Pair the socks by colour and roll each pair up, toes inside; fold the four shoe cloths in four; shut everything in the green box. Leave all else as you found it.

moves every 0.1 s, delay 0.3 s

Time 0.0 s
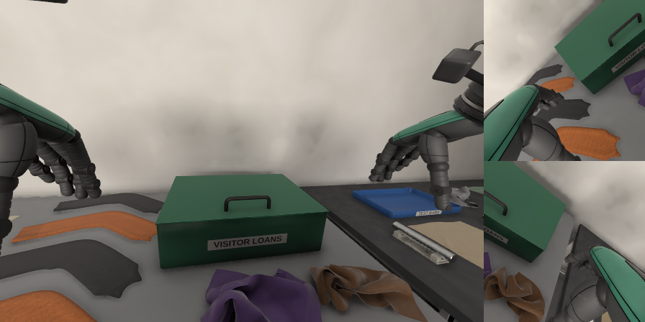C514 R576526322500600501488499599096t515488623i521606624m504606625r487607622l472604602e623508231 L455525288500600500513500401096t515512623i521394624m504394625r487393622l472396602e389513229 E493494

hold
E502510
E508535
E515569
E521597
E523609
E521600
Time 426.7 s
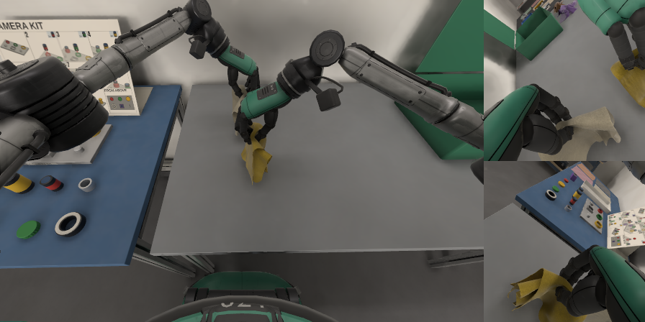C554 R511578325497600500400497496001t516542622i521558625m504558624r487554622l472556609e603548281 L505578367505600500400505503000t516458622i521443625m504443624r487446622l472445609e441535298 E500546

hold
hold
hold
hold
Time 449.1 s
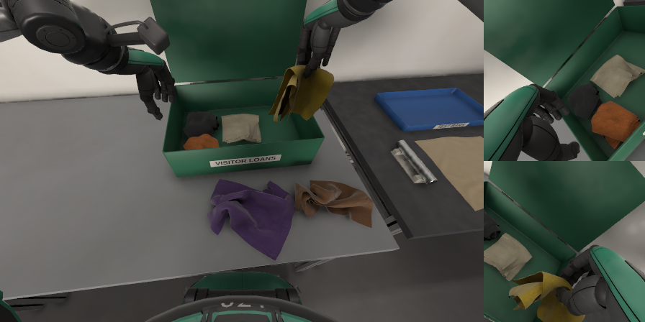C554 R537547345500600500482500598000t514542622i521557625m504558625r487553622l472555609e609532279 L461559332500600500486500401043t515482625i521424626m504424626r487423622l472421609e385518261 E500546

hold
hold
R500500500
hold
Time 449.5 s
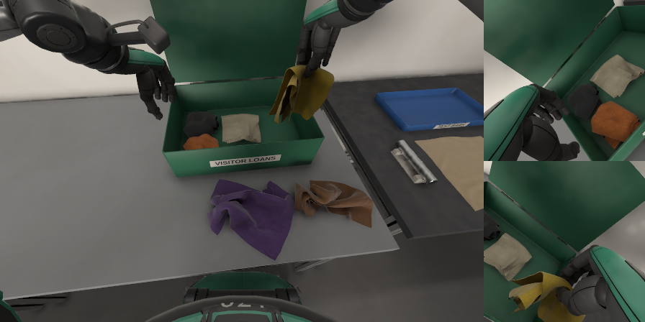C554 R537547345500600500482500598000t514542622i521557625m504558625r487553622l472555609e609532279 L461559332500600500486500401043t515482625i521424626m504424626r487423622l472421609e385518261 E500546

hold
hold
hold
hold
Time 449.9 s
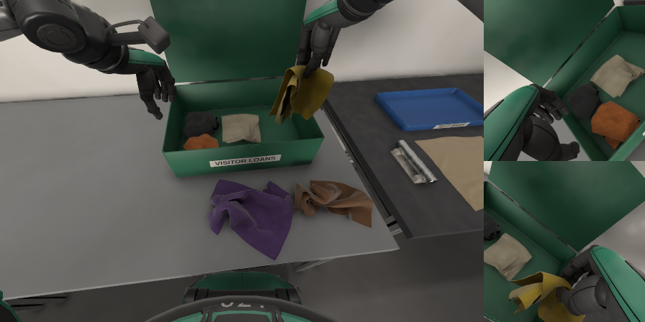C554 R537547345500600500482500598000t514542622i521557625m504558625r487553622l472555609e609532279 L461559332500600500486500401043t515482625i521424626m504424626r487423622l472421609e385518261 E500546

hold
hold
hold
hold
R500516505500502500500
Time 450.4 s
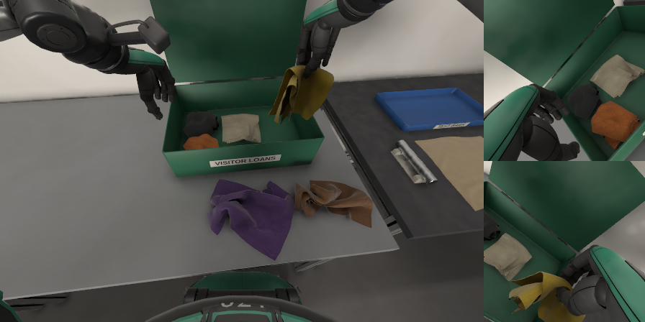C554 R537547345500600500482500598000t514542622i521557625m504558625r487553622l472555609e609532279 L461559332500600500486500401043t515482625i521424626m504424626r487423622l472421609e385518261 E500546

R500534510500503500500e501510498
R500544509500502500500e502513496
R500545505
R500545501
R500542499
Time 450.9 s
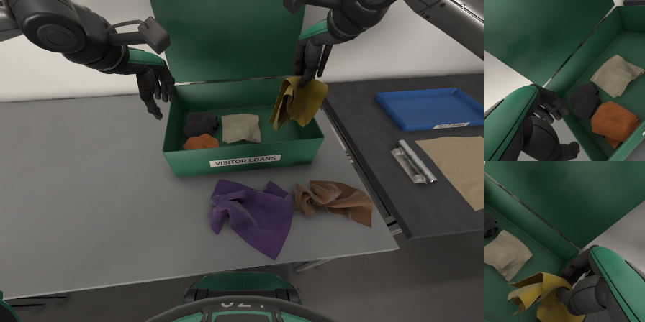C554 R537556347500600500485500599000t514542622i521557625m504558625r487553622l472555609e609535279 L461559332500600500486500401043t515482625i521424626m504424626r487423622l472421609e385518261 E500546

R500536500499500500500
R500529502498500500500
R499521506497500500500
R498515511497500499500
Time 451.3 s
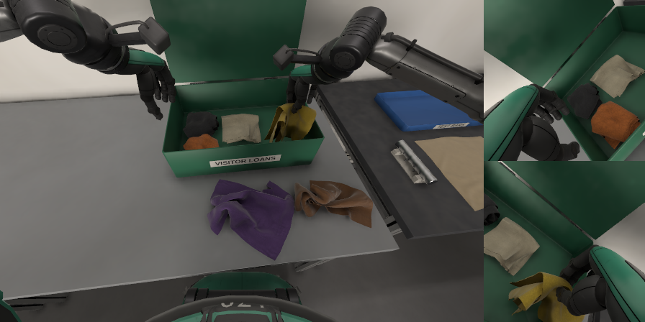C554 R537575348500600500485500599000t514542622i521557625m504558625r487553622l472555609e611542276 L461559332500600500486500401043t515482625i521424626m504424626r487423622l472421609e385518261 E500546

R498510515496500499500
R498508517496500499500
R498508518496500499500e487498512
R498509519496500500500
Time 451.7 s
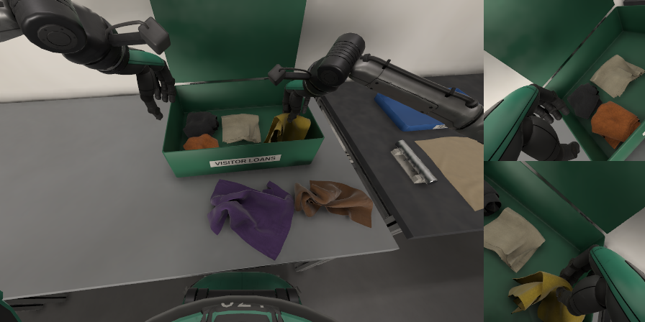C554 R537584352501600495485505599000t514542622i521557625m504558625r487553622l472555609e609545277 L461559332500600500486500401043t515482625i521424626m504424626r487423622l472421609e385518261 E500546

R498509519495501500500
R498511519495500499500
R498513519495500499500
R498515520495500499500
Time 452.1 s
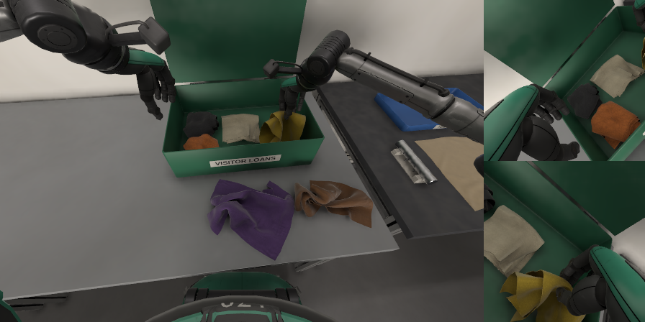C554 R536589360501599486485514598000t514542622i521557625m504558625r487553622l472555609e601546284 L461559332500600500486500401043t515482625i521424626m504424626r487423622l472421609e385518261 E500546

R498517520496500499500
R498519520496500499500
R497520520496500499500
R497519519496500500500
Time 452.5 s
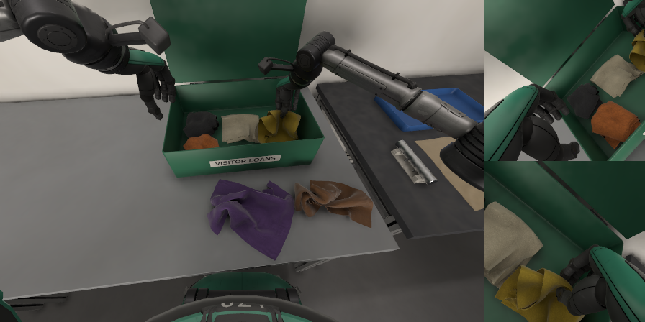C554 R535595369503598479485522597000t514542622i521557625m504558625r487553622l472555609e591547289 L461559332500600500486500401043t515482625i521424626m504424626r487423622l472421609e385518261 E500546

R498518517497500500500m500497499
R499516516497500499500
R499513513
R499510511
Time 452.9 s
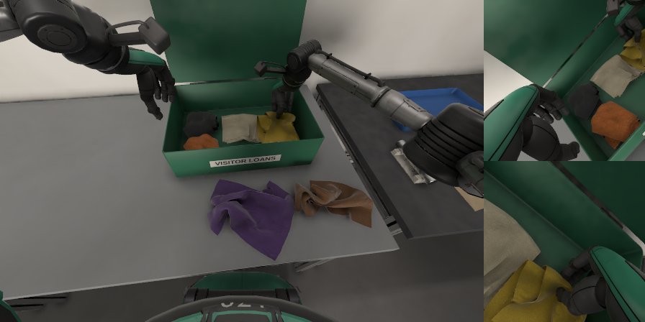C554 R534603376503596472485528595000t515542622i521557625m504557625r487553622l472555609e580548293 L461559332500600500486500401043t515482625i521424626m504424626r487423622l472421609e385518261 E500546

R499508509m500497499
R499505506r500499500
R500503503
Ri500493498l500499500
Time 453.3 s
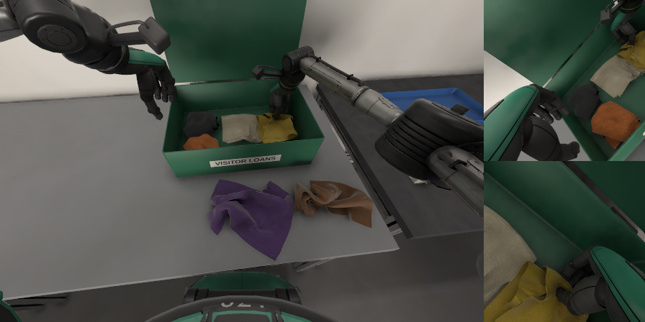C554 R533608381504595470485530594000t515542622i521557625m504557625r487553622l472555609e570548296 L461559332500600500486500401043t515482625i521424626m504424626r487423622l472421609e385518261 E500546

hold
hold
R500499503503501500500m500497499
R500498505507501501500
R499498506509500502500
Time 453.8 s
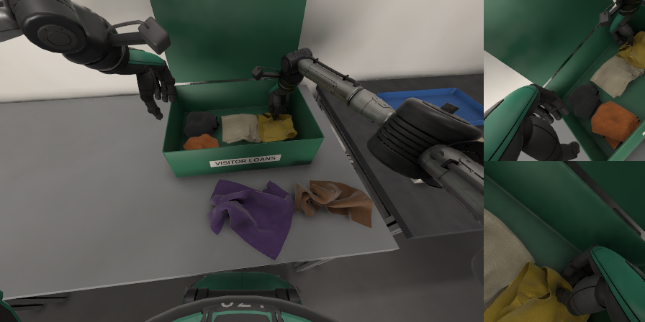C554 R533609382504596471485530594000t515541622i521557625m504557625r487552622l472554609e569548296 L461559332500600500486500401043t515482625i521424626m504424626r487423622l472421609e385518261 E500546

R499498505509499502500
R499499503507500501500t501505498i500496498m500499499r500502500l500502500
R500499502505500501500t501497501i500501500m500502500r500506500l500506500
R499499502505500501500t500489502i500507501m500507501r500511500l500509500
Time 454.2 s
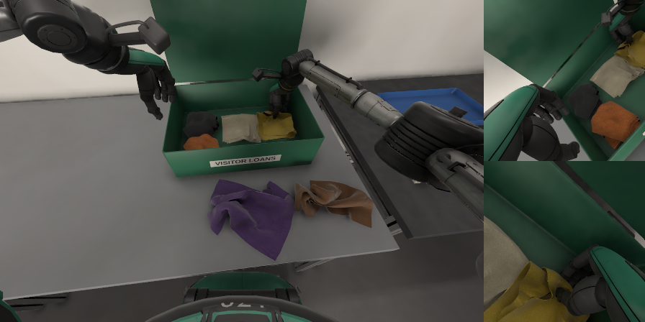C554 R533609384503598479486522597000t515541622i521557625m504557625r487552622l472554609e573549295 L461559332500600500486500401043t515482625i521424626m504424626r487423622l472421609e385518261 E500546

R500499502505500501500t500491502i500504501m500504501r500507500l500506500
R500498502505500501500t500488501i500508500m500507500r500509500l500507500e508499498
R500497502505500500500t500497501i500501500m500501500r500502500l500503500
R500497502505500500500t500494500i500506500m500506500r500506500l500508500
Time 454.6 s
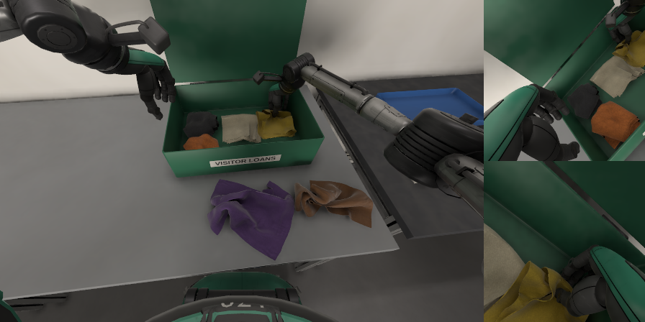C554 R533608386501599489485511598010t515536624i521560626m504561625r487560622l472561609e578551293 L461559332500600500486500401043t515482625i521424626m504424626r487423622l472421609e385518261 E500546

R500497501504500501500t500499500i500502500m500502500r500502500l500503500
R500494500504500501500t500493500i500507500m500507500r500507500l500508500
R500492500504500501500t500499500i500501500m500501500r500501500l500501500
R500489499t500494500i500506500m500506500r500505500l500506500
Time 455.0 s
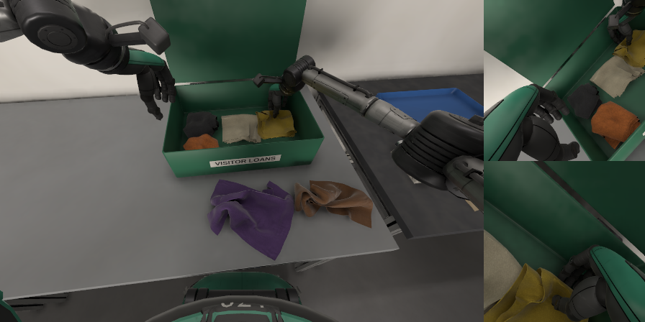C554 R532607387501600495485505599021t515529625i521564626m504564625r487565622l473566610e580551292 L461559332500600500486500401043t515482625i521424626m504424626r487423622l472421609e385518261 E500546

R501484499t500499500i500501500m500501500r500501500l500501500
R501475497t500493500i500506500m500506500r500506500l500506500
R500469496i500505500r500505500
R500468496m500504500
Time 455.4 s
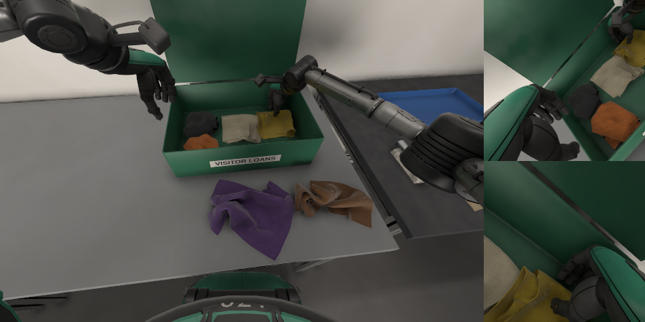C554 R532604387500600500485500599030t515525625i521569626m504569625r487570622l473572610e583551291 L461559332500600500486500401043t515482625i521424626m504424626r487423622l472421609e385518261 E500546

R500471495
R500470492e508486500
R501467489l500501500
R501464483
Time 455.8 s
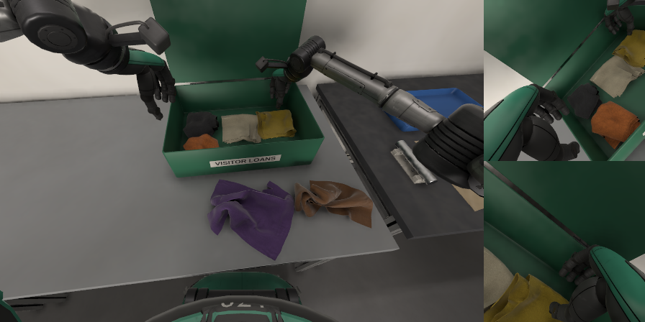C554 R533593386500600500485500599042t515518625i521575626m504575625r487576622l473578610e586547291 L461559332500600500486500401043t515482625i521424626m504424626r487423622l472421609e385518261 E500546

R500464477 L500500499
R499466471
R499469465m500501500
R499473459
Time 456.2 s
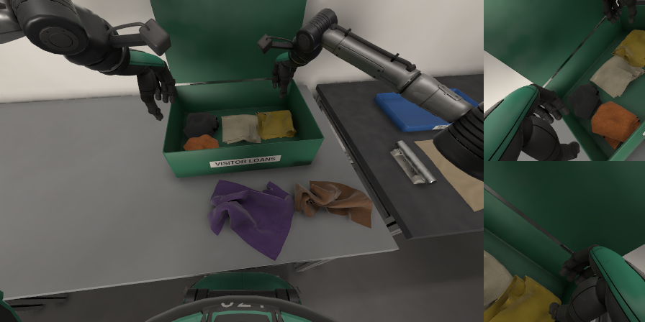C554 R533577380499600500485499599043t515518625i521576626m504576626r487576622l473578610e592541290 L461560332500600500486500401043t515482625i521424626m504424626r487423622l472421609e385518261 E500546

R499478455e522491487
R499484453
R499488453
R498492454
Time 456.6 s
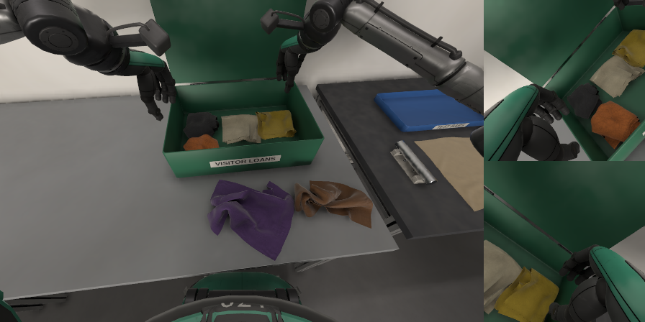C554 R533565364499600501485499599044t515518625i521576626m504577626r487576622l473579610e602537285 L461560332500600500486500401043t515482625i521424626m504424626r487423622l472421609e385518261 E500546

R497496456t500499500r500501500
R497498459
R497499462
R497500467e508496492
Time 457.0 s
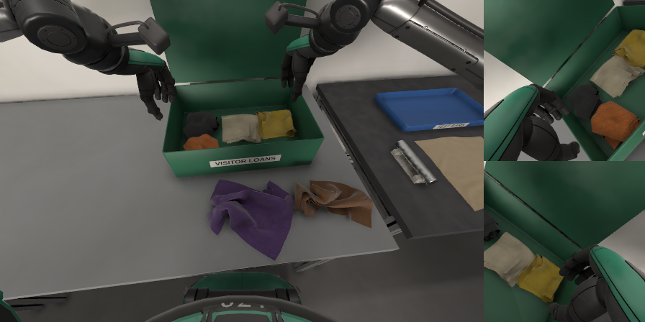C554 R532560347499600501485499599044t515518625i521576626m504577626r487576622l473579610e608536280 L461559332500600500486500401043t515482625i521424626m504424626r487423622l472421609e385518261 E500546

R496501474
R498501485
hold
hold
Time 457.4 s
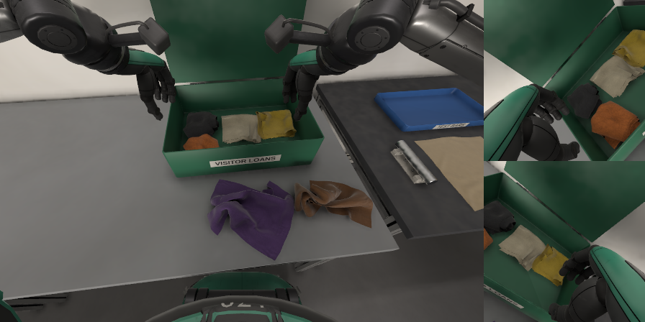C554 R531559329499600501485499599045t515517625i521576626m504577626r487577622l473579610e613535275 L461560332500600500486500401043t515482625i521424626m504424626r487423622l472421609e385518261 E500546

hold
B497501501
B486502505
R499499498 B472504509
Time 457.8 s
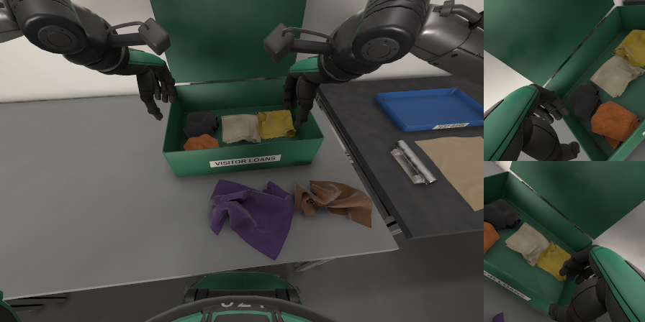C554 R531560327499600500485500599045t515517625i521576626m504577626r487577622l473579610e613535275 L461560332500600500486500401043t515482625i521424626m504424626r487423622l472421609e385518261 E500546

B459505514
B448506517
B442507519
B440507520
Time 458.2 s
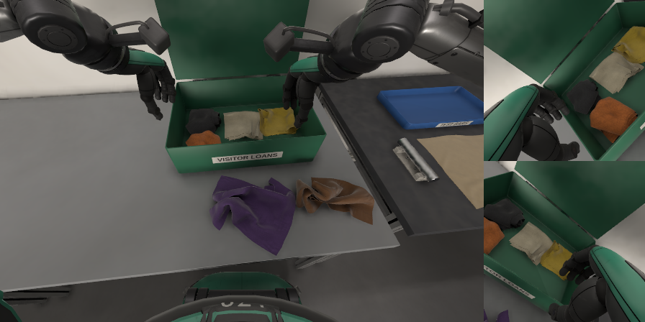C554 R531560326499600499485501599045t515517625i521576626m504577626r487577622l473579610e613535273 L461560331500600499486499401043t515482625i521424626m504424626r487423622l472421609e385517259 E500546

B443507520
B449506517
B459505514
B471503510
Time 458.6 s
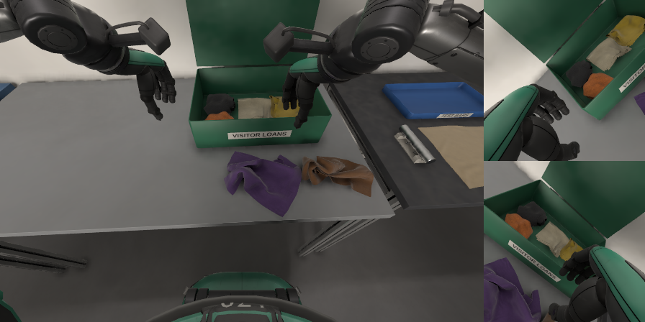C554 R531560327499600500485500599045t515517625i521576626m504577626r487577622l473579610e613536275 L461559332500600501486500401043t515482625i521424626m504424626r487423622l472421609e385518261 E500546

B486502505
hold
hold
hold
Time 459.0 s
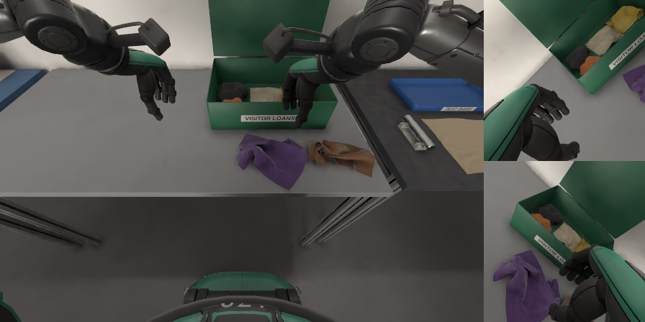C553 R531559327500600501485499599045t515517625i521576626m504577626r487577622l473579610e613536276 L461559332500600501486501401043t515482625i521424626m504424626r487423622l472421609e385518262 E500546

hold
hold
hold
hold
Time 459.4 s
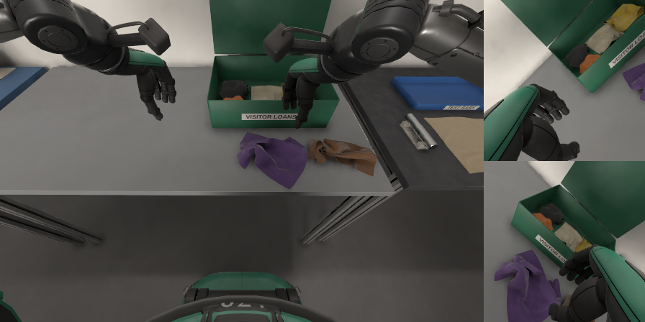C554 R531560327499600500485500599045t515517625i521576626m504577626r487577622l473579610e613535274 L461560332500600500486500401043t515482625i521424626m504424626r487423622l472421609e385518260 E500546

hold
hold
R501510497 L506505500500501500500
R502522495 L513511501501502500500
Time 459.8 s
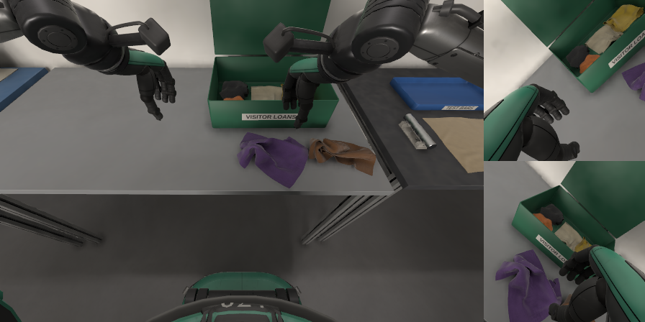C554 R531560327499600500485500599045t515517625i521576626m504577626r487577622l473579610e613535275 L461559332500600500486500401043t515482625i521424626m504424626r487423622l472421609e385518261 E500546

R504532495500501500500 L518516503501503500500
R504537495501501500500 L521518504501503500500i500501500m500501500r500501500l500501500
R504542493501501500500 L523521504501503500500
R504543492 L524522503501503500500t500499500
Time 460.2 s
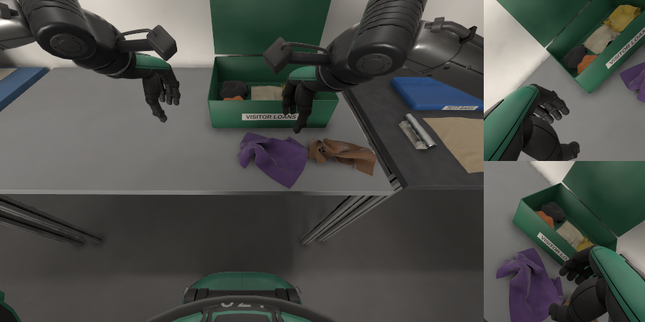C554 R531565326500600500485500599045t515517625i521576626m504577626r487577622l473579610e614537274 L463562332500600501484501401043t515482625i521424626m504424626r487423622l472421609e386518263 E500546

R504544492500501500500 L524522503501504499500
R504544493t500501500m500499500r500499500e504511489 L524522503501504499500i500501500m500501500r500501500l500501500e514504517
R504542493501501500500e503510490 L523521503501504500500t500499500
R504539494501501500500e502511491 L521519504501503500500t500499500r500501500
